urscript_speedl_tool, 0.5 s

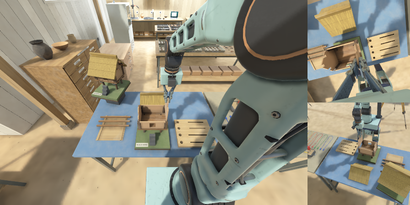R 80 415 418, 0 100 1, 100 0 0, 5. Base. Head 0 47. Camera 721, 0 73 69, 100 0 0

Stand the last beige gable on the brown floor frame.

speedl(in_tool([0.003, 0.002, 0.017, 0.00, -0.02, 0.00]), a=5)
rq_move(255)
set_base([0.000, 0.000, 0.000])
set_head([0.00, 0.00])
